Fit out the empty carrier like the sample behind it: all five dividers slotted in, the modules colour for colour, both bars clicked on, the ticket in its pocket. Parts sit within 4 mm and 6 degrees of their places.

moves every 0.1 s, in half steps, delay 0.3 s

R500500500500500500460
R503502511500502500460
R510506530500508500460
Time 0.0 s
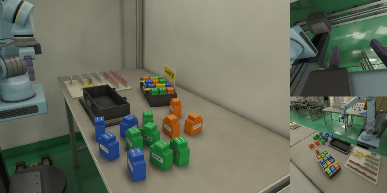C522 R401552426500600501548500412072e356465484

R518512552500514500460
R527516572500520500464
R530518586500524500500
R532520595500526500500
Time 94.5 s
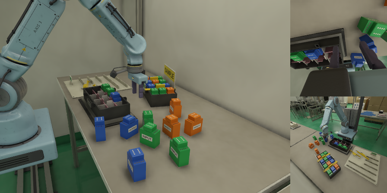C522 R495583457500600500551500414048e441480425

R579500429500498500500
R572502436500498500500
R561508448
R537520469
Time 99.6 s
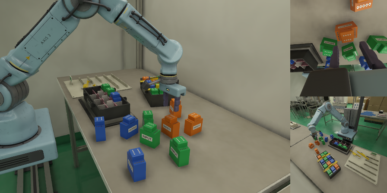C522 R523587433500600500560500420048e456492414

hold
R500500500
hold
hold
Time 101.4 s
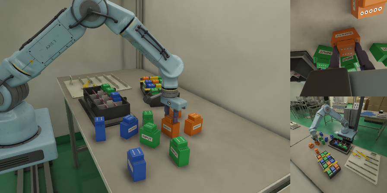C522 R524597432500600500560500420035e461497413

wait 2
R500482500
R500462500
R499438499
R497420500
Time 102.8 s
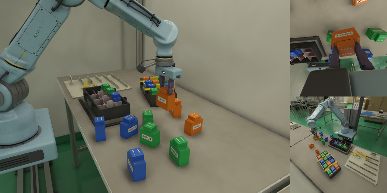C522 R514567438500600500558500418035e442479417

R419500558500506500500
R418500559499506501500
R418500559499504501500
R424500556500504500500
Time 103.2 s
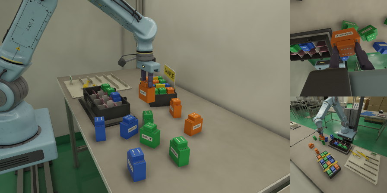C522 R496567451500600501554501416035e431473422

R433504549500506500500
R442508541
R465518527500502500500
R486526511
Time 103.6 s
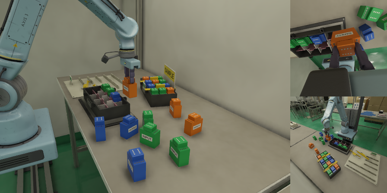C522 R478567464500600500550500414035e422469426

R494522503
R499510501
R500502500
hold
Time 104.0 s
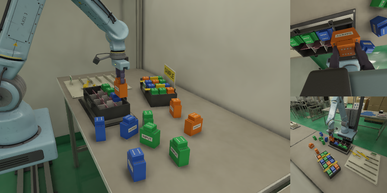C522 R471572468500600500549500413035e422470428

hold
hold
hold
R500514500
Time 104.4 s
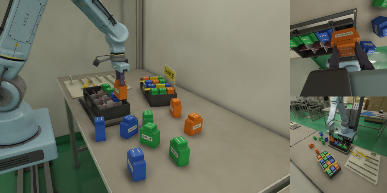C522 R471573469500600500549500413035e422470429

R500526500
R500532500
R500532500501500499500e523510500
R500536500e525512503
R501542499e527516510
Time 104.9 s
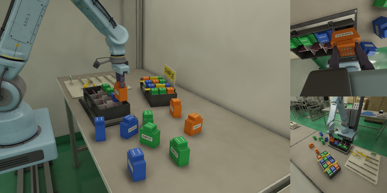C522 R471576469500600500549500413035e425471430

R499546501e527518516
R500548500e528520517
R500540500e524518516
R500530500e517514511
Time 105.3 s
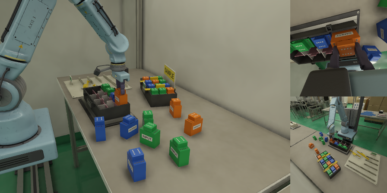C522 R471585469500600501549501413035e431475432

R500516500500500500500
R500508500
hold
hold
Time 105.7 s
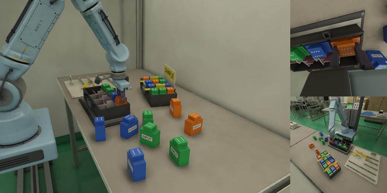C522 R471594469500600501549501413035e435478434

R500502500500500500510
R500502500500500500507
hold
hold
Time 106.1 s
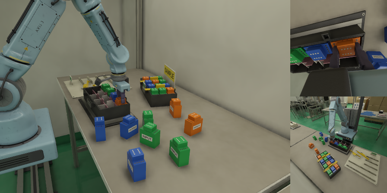C522 R471594469500600501549500413035e435478434

hold
hold
R500484500
R497466500
R496452493501502501500
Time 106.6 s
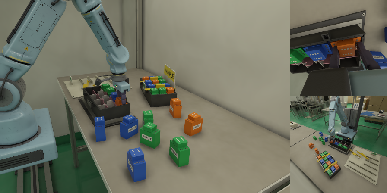C522 R471594469500600501549500413042e435478434

R493448482500504503506
R485464459497508506500
R475486435497512508500
R470500414497514511500
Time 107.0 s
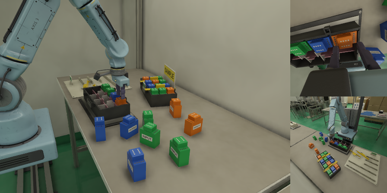C522 R471585467500600501547501412042e429473430

R465500402496516513500
R462500400494518511500
R465500402494518511500
R469502412496514510500
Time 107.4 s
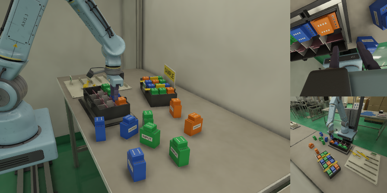C522 R464583449492600499538502407047e423469422

R473508428496512507500
R483518455496508504500
R493526479497504503500
R499522493
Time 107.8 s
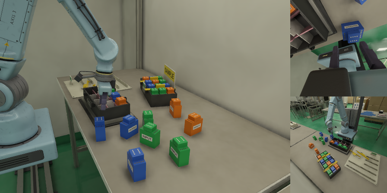C522 R457584429485599497526501404048e419467415

R500512497
R500504500
hold
hold
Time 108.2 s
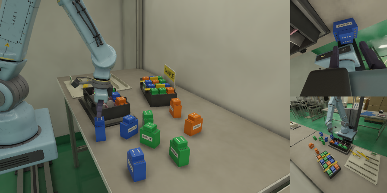C522 R456588426484599496524500403048e423469415

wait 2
R501518499
R501536496501500501500
R501540496
R499534496
